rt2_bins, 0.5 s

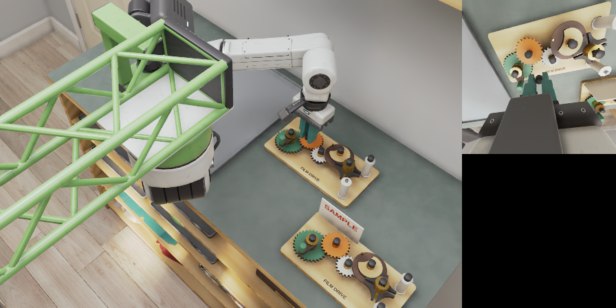R 749 2 930, 0 0 -100, -3 -100 0, 15. Base. Camera 50 -431 1916, 42 43 -80, 70 -71 -2

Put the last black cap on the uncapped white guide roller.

0 113 41 136 128 128 128 255 128 128 128
